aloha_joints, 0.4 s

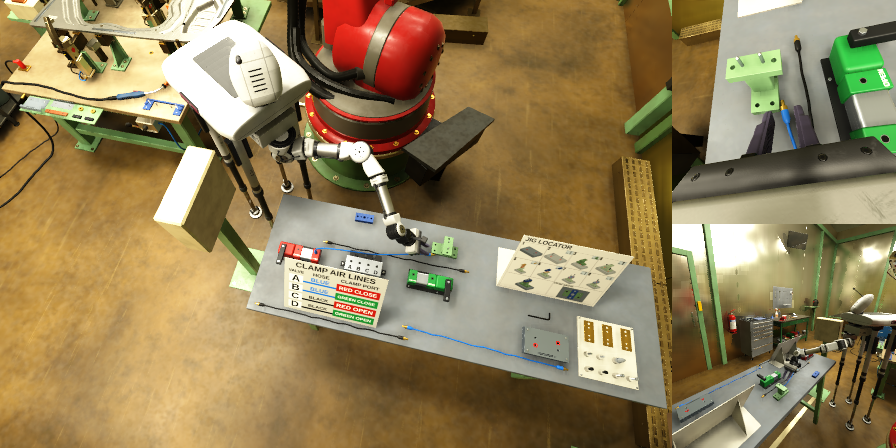R joints -39 104 117 72 -63 -55 93, 988 179 74, 59 42 -69, 60 -80 2, 29. Torso joints 591. Base. Camera 1109 -468 1615, -30 26 -92, 69 73 -2
[-0.686, 1.813, 2.050, 1.255, -1.096, -0.962, 1.620, 0.26, 0.591, 0.000, 0.000, 0.000]

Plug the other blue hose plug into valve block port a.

[-0.641, 1.777, 2.055, 1.168, -1.131, -1.002, 1.649, 0.26, 0.591, 0.000, 0.000, 0.000]
